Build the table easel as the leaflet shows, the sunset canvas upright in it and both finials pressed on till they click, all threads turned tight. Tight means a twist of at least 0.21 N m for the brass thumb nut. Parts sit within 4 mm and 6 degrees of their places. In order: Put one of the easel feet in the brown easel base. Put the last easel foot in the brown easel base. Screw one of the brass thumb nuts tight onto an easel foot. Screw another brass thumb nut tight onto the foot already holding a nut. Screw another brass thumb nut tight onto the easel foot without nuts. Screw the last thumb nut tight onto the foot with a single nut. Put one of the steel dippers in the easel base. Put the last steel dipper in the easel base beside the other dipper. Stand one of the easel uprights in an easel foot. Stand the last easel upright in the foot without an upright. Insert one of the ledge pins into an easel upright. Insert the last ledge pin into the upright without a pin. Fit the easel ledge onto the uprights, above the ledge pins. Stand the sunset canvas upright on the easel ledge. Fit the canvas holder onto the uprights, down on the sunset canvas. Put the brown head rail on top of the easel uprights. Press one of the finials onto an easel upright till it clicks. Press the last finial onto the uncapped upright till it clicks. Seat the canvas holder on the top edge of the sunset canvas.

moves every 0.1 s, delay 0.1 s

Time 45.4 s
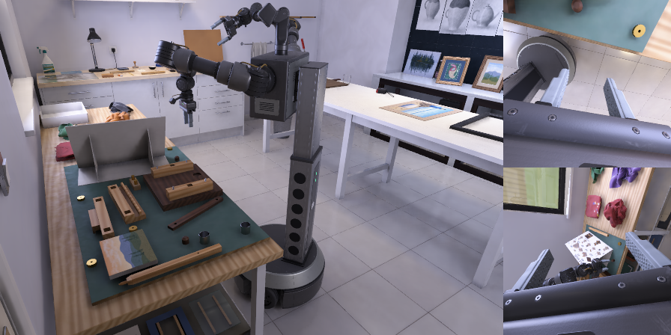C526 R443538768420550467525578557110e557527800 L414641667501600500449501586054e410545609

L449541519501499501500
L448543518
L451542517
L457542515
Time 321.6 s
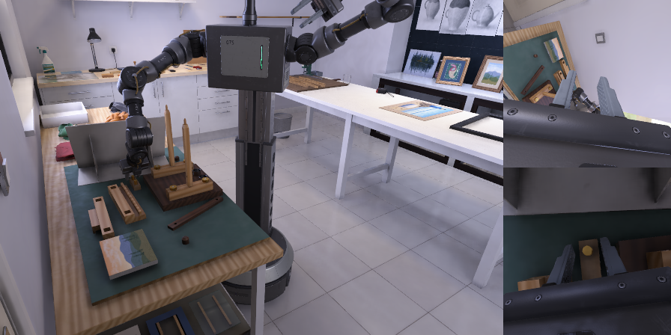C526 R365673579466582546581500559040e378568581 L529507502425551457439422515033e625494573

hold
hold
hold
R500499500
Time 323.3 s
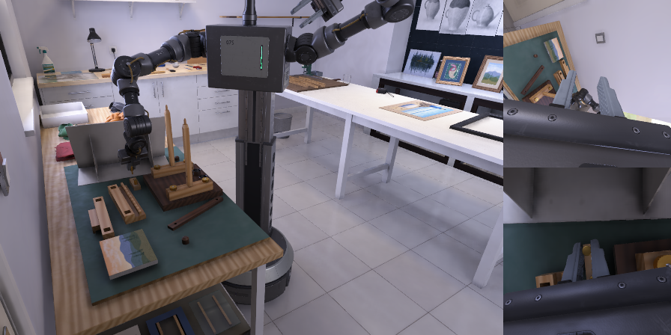C526 R365662579466582546581500559012e374559581 L529507502425551457439422515033e625494573

hold
R502493498500496497500
R505483494500490493500
R509468488501482487500
R512457485502475483500
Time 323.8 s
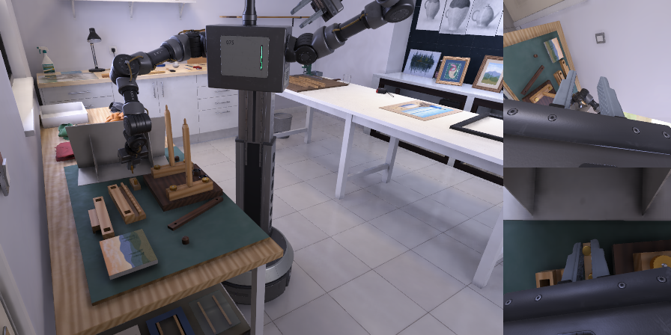C526 R366660578467583545578497563012e372556582 L528507502425551457439422515033e625494573

R514447482502469481500
R516444480501466480500e487447509 Le500500500
R517442479501464481500
R516443480501464482500
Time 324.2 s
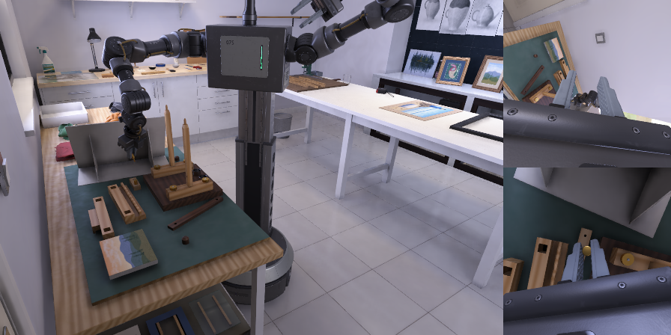C526 R372639570473591533541480589012e365534586 L528507502425551457439422515033e625494573

R517442479500463483500e495448513
R516442479499463484500e499445514
R517442479498462485500e500448516
R517442480497462486500e501453518
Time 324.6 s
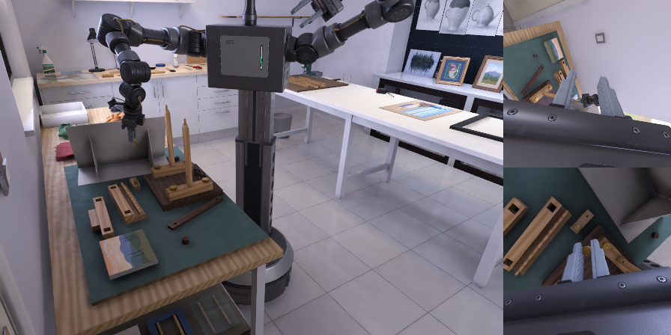C526 R378617563480596521490477597012e364514591 L528507502425551457439422515033e625494573

R517441479496461488500e500460519
R516442479496461489500e502462519
R516442480495461491500e503465519
R516442479494461492500e505466519
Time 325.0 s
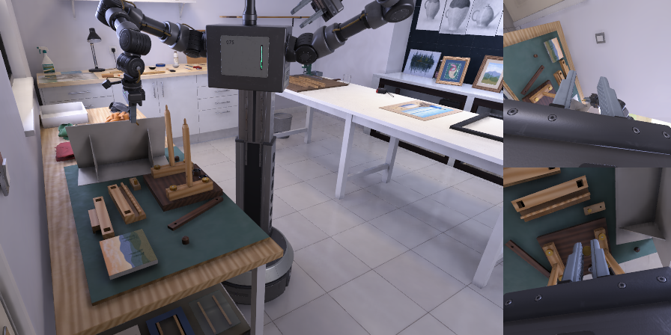C526 R384595555488599508440487579012e365499598 L529507502425551457439422515033e625494573

R517442479493461493500e506468519
R518444479493461494500
R521447481492461496500
R526454482491461497500
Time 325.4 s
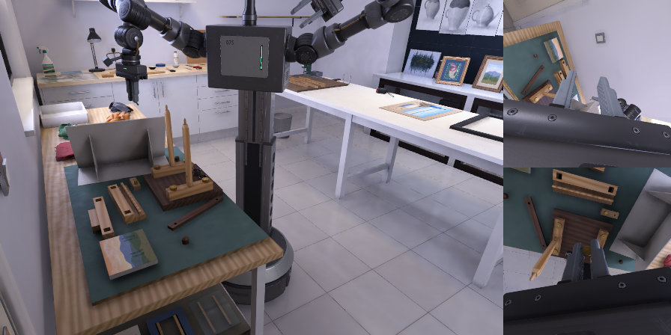C526 R390576548495600496411498546012e367490604 L529507502425551457439422515033e625494573

R535464484490460498500
R544475486490460499500
R554486488489461501500
R561493489488461502500
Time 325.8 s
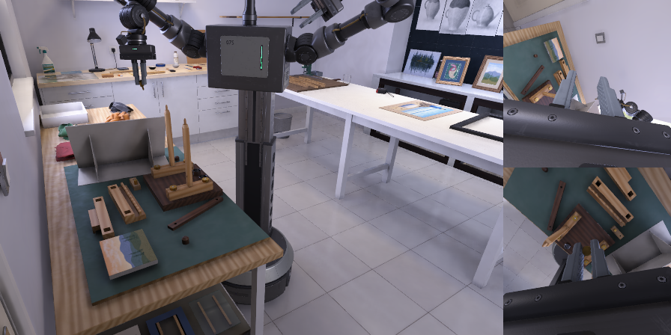C526 R402561542503599484400502496012e370483607 L528506503425551457439422515033e625494573

R564497491487462503500
R564499492486463503500
R564499492485463505500
R563500492485463506500e525495481
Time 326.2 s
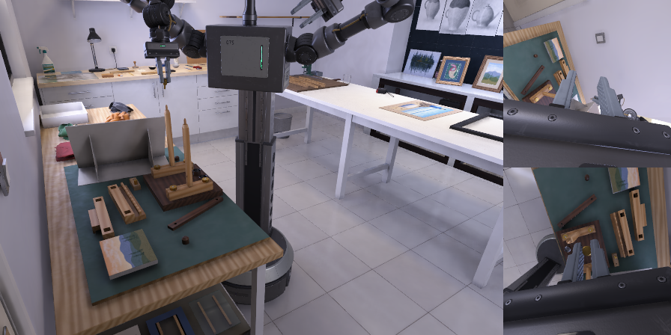C526 R426559538511595471415494448012e375481602 L529507502425551457439422515033e625494573

R561504494484463508500e527495480
R557510497483464508500e525499480
R549522502482465510500
R541532507482466511500
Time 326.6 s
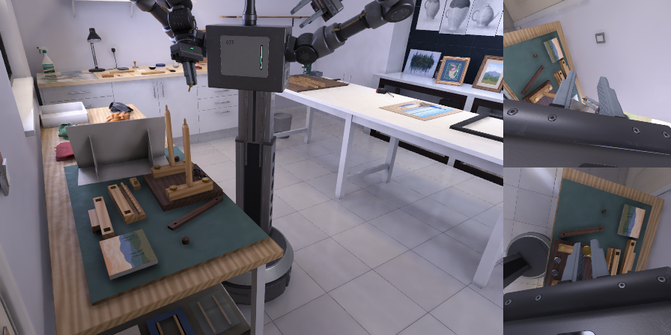C526 R449561536519589459450473418012e385480595 L529506502425551457439422515033e625493573

R533542512481466512500
R528548515481467513500
R525552517480468514500
R525553518479469515500e527541463
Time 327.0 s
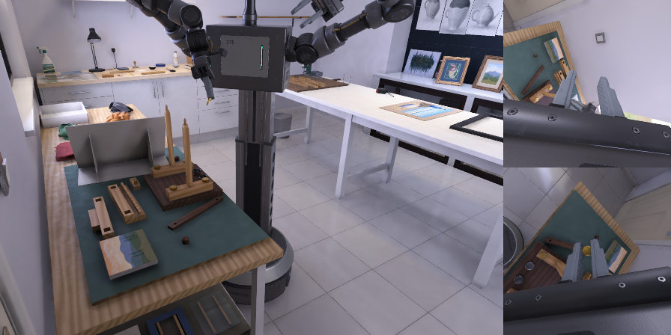C526 R464577540527580447501445417012e394490581 L529507502425551457439422515033e625493573

R526553518478470516500
R526553519478471518500
R526552518477472518500
R524550518478474518500
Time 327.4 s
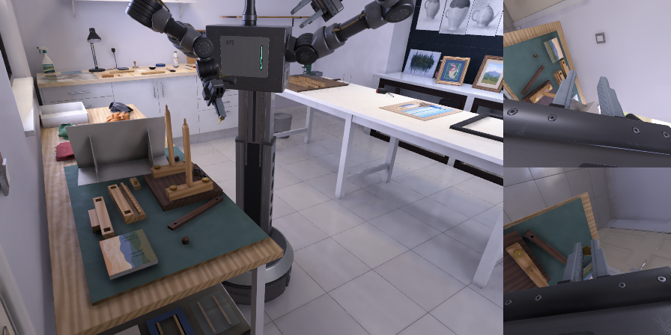C526 R474597547534570437543429444012e407511567 L529507502425551457439422515033e625494573

R517538514483481514500
R510522508489489509500
R506512504493494505500
R505511504494495504500
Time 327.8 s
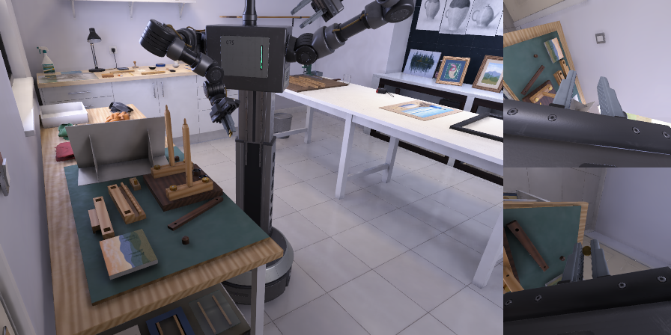C526 R480610552538563432564429470012e414526562 L529507502425551458439422515033e625494573

R505511505494495504500
R504511504495495504500e502520498
R504512504495495505500e505519498
R501516506496496506500e526521496
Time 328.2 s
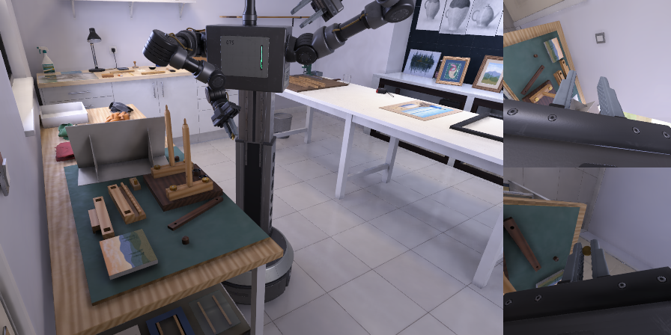C526 R482614553539560430569431480012e415534561 L529507502425551457439422515033e625494573

R503513505495496505500e554520495
R510512505493493505500e549521498
R514515502490492507500e521521500
R512521503488491509500e503529502
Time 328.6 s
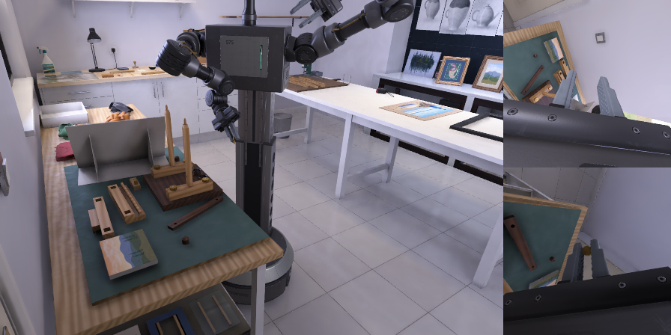C526 R484619556540558429575435489012e429542560 L528506502425551458439422515033e625493573

R509523507488491510500e504532502
R508522510489490509500e514531504
R509519508490491509500
R509514507493493506500
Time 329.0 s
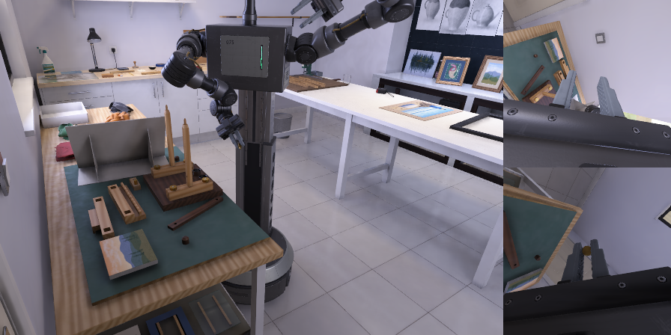C526 R488627557542552425583444508012e431553561 L528506502425551457439422515033e625493573

R506507503
R501503501499500501500
hold
hold
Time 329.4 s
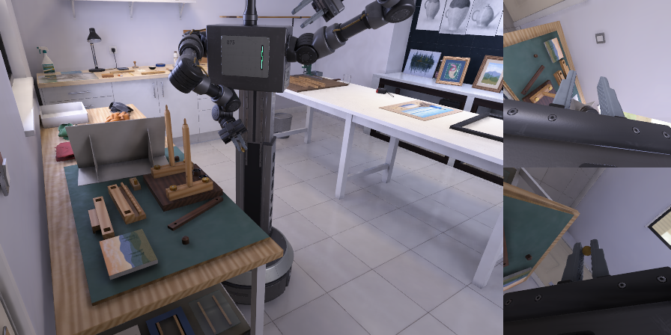C526 R490631559543549425585450516012e434558562 L529507502425551457439422515033e625494573

hold
hold
hold
hold
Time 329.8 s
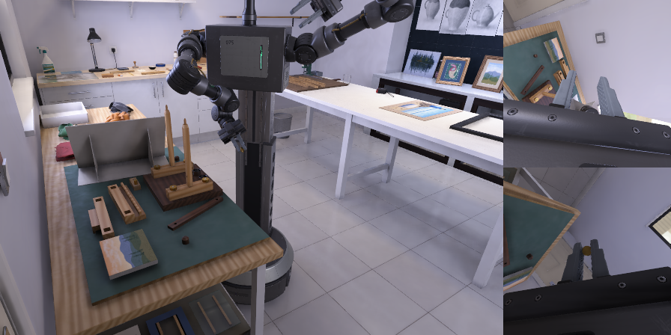C526 R490631559543549425585450516012e435558562 L528506502425551457439422515033e625494573

R501500499
hold
hold
hold
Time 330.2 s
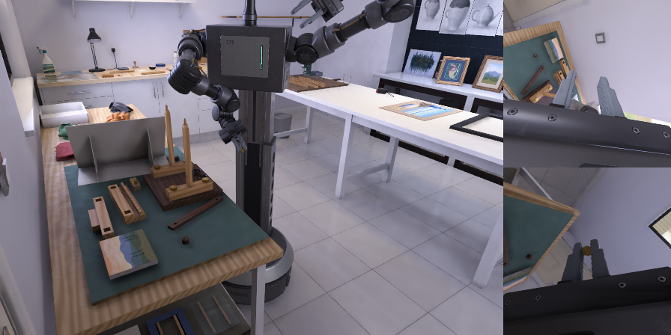C526 R490631559543549425585450516012e435558562 L528507502425551457439422515033e625494573

hold
B500500501
B500500507
B500500518
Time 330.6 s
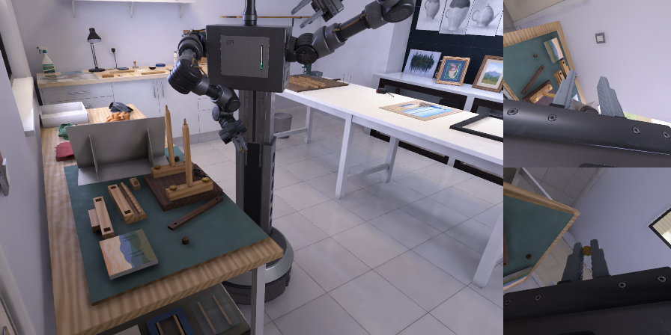C526 R490631559544549425585450516012e436558562 L529507502425551457439422515033e625494574

B500500531
L503499501 B500500542
B500500553
R502499501 L504500502 B500500562
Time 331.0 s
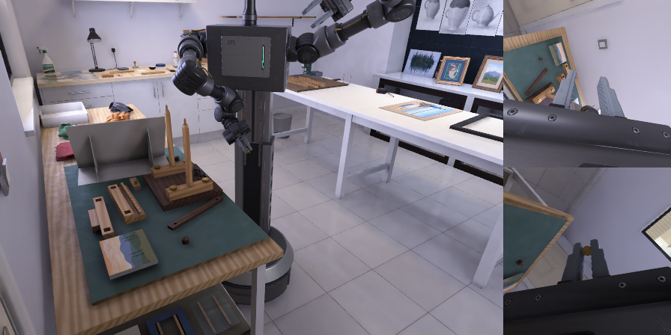C526 R497631559549549428583449523012e443558557 L540507505429551452438422510033e631493583

B500500570
B500500575
R500500501500499500500 L500499501 B500500579
B500500582
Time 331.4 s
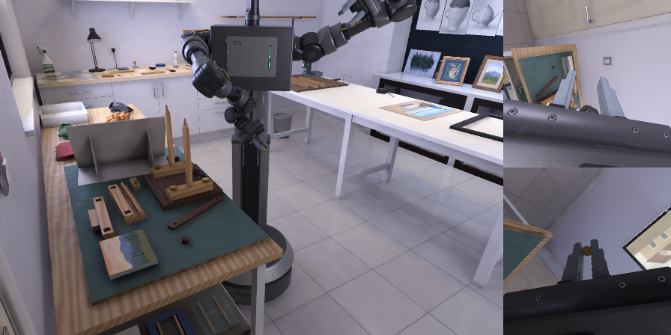C526 R516631560562549439578450538012e462558548 L569507516439551439437422498033e643494611

B500500583
B500500579
B500500577
B500500570
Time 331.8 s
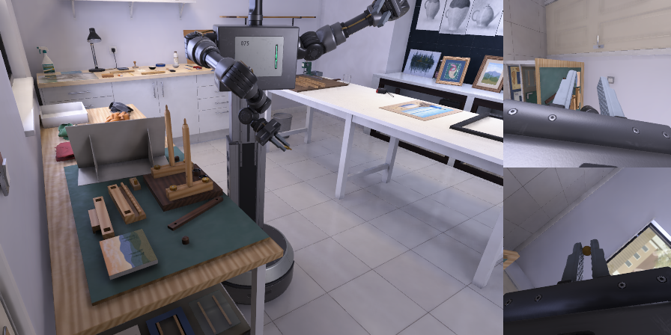C526 R538631568575549456566450556012e490557544 L600507537455551426440422483033e649494646

B500500563
B500500554
L498500499 B500500544
R499500499 B500500532
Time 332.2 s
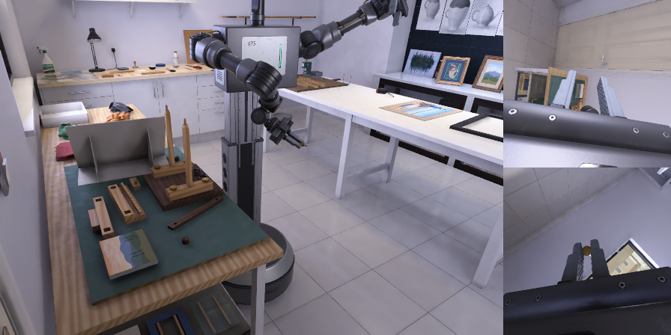C526 R555631578582549472553450568012e514557545 L621506560471551419444422472033e647494678

L498500498 B500500519
L498500497 B501500508
R498500499500501500500 L497500497 B510500501
L498500497 B525500499
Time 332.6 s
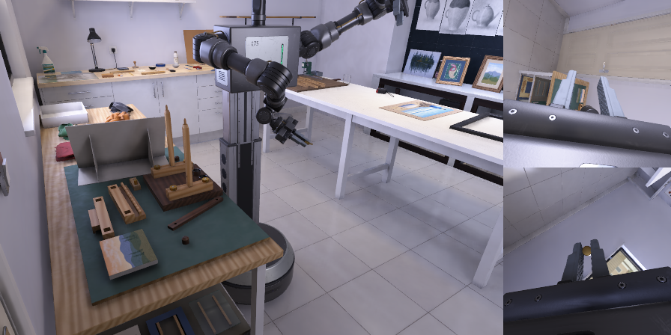C526 R559631580584549476550450571012e518557545 L626507566475550417446422469033e647494683

B541500499
B551500499
R504502494 B555500499
B551500500
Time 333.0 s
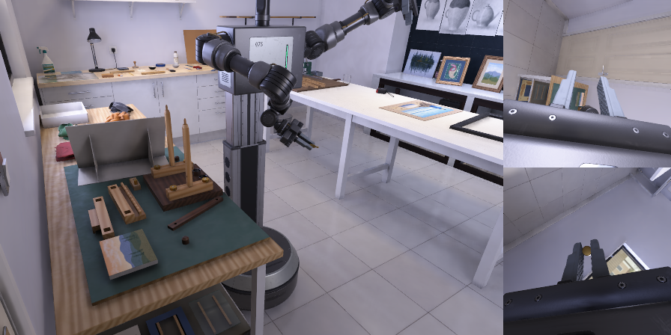C526 R565631568583549475551450570012e523559531 L631506553475550417445422469033e654494670

B542500500
B527500500
B511500499
B501500496
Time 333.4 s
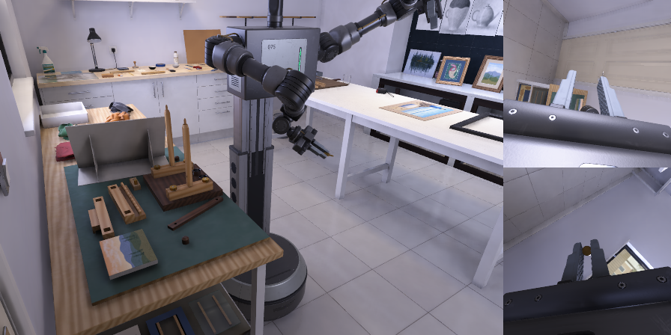C526 R575631550583550475551450570012e532558515 L642507535475551418446422468033e662494654

B499500491
B500500485
B500500479
B500500473
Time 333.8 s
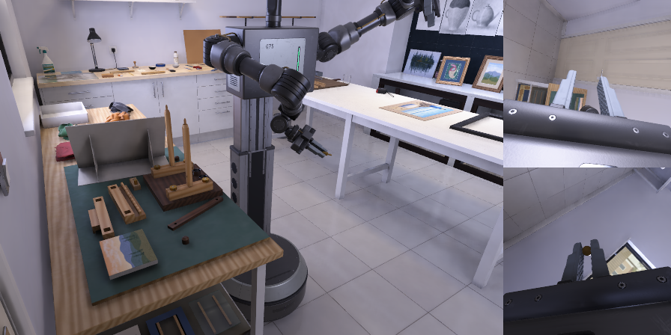C526 R572630551583549473552450569012e529558515 L638506535473550418445422470033e663494651

B500500467
R498499501 L497498501 B500500461
B500500457
L498499500 B500500452
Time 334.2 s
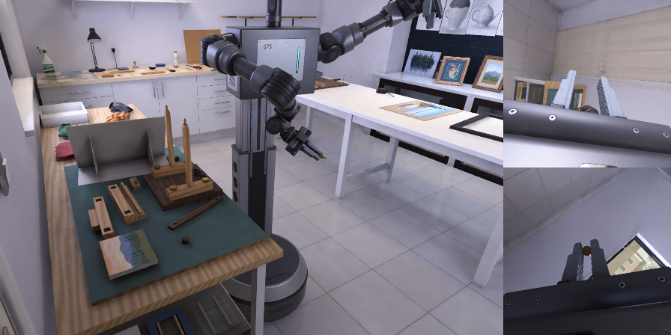C526 R564631544579550465559450563012e515558513 L628507521464551422442422476033e665493632

B500500447
L500501497 B500500442
B500500437
B500500432
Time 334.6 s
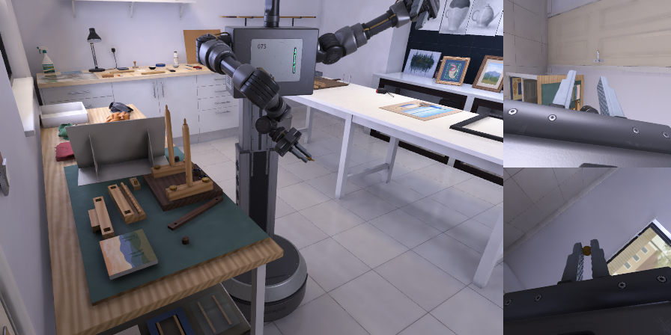C526 R550631537573550453569450553012e497558515 L611507504452551428439422485033e664493607

B500500429
R498500500 B500500427
L499500500 B500500423
B500500420
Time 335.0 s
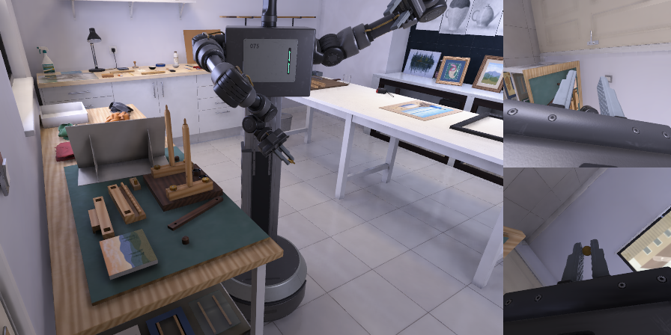C526 R533631532563550440577450540012e479558519 L586506489440551438437422497033e659493584

L499500500 B500500417
B500500415
B500500414
R499499501 B500500412
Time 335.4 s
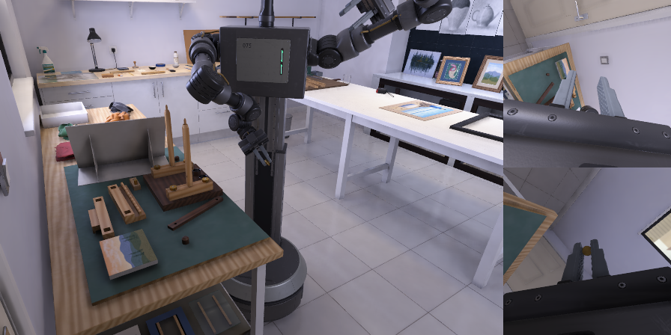C526 R508631530545550426585450518012e449558534 L547507474426551456439422513033e640493543

B500500410
B500500410
B500500411
B500500411
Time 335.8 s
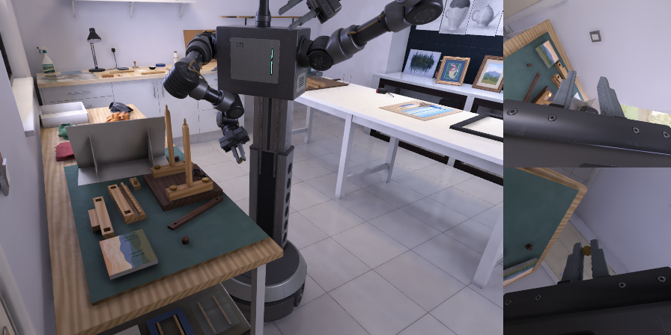C526 R486631534527550417586450498012e432558548 L512507470418551474443422527033e621493520

B500500410
B500500412
B500500413
B500500414
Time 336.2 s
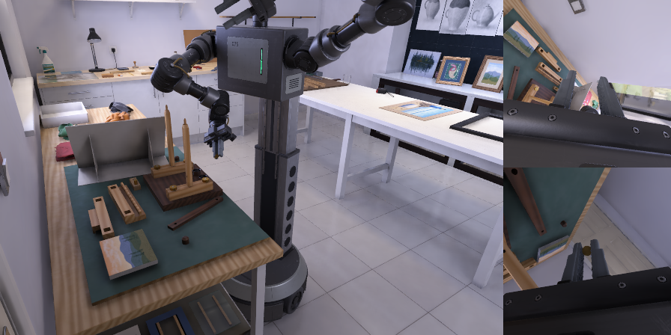C526 R463631544505550413583450476012e415558571 L472507476414551496452422541033e590493496

B500500416
B500500418
B500500423
B500500425
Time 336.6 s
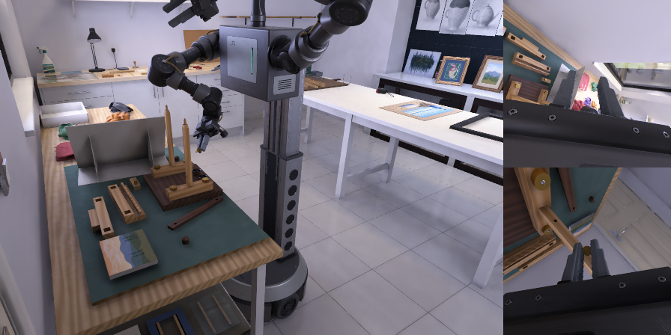C526 R443631561482550415574450455012e403558603 L433507493416551519465422552033e548493479

B500500428
B500500433
B500500436
B500500441
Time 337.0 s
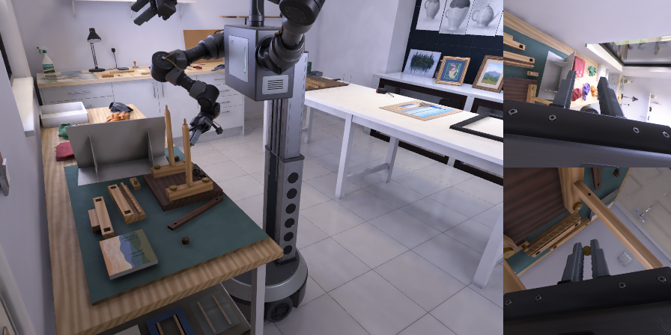C526 R433631574466550420564450442012e401558620 L411507510421551534475422557033e525493476

B500500445
B500500450
L501500499 B500500455
R501500499 B500500461
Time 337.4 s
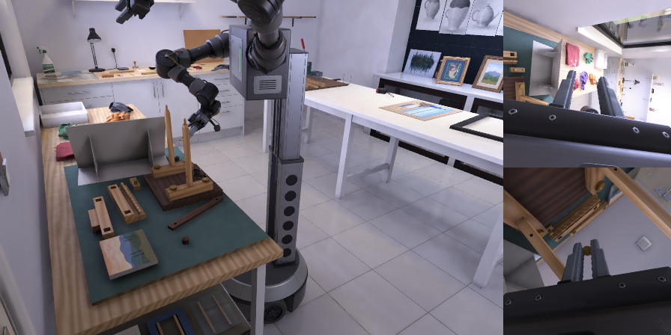C526 R425631590453550427553450432012e402558642 L392507530428551547485422561033e496493476

L501500499 B500500467
B500500472
L502499499 B500500477
B500500484
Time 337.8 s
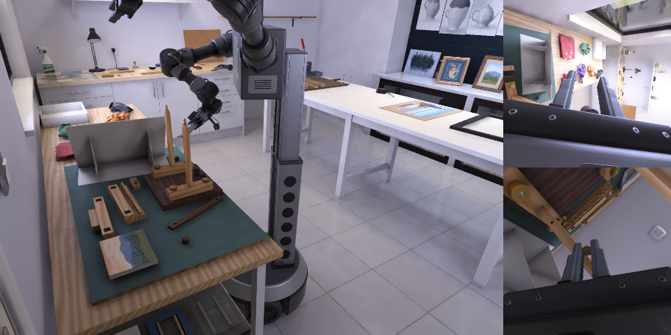C526 R422631597447550431547450427012e404558650 L384507540432551553491422562033e486493478

B500500490
L501500499
hold
hold
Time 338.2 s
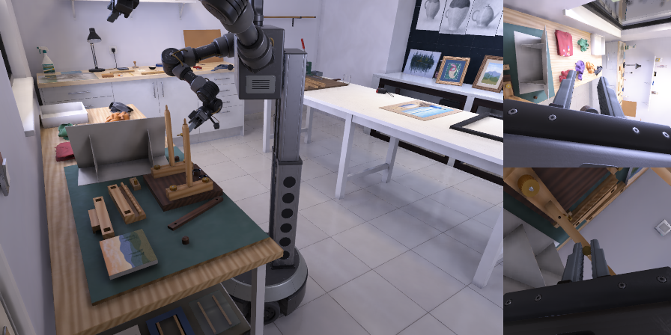C526 R421631600444550433544450426012e405558653 L381506545434551556493422562033e481494479

hold
hold
hold
R500501499498503496500
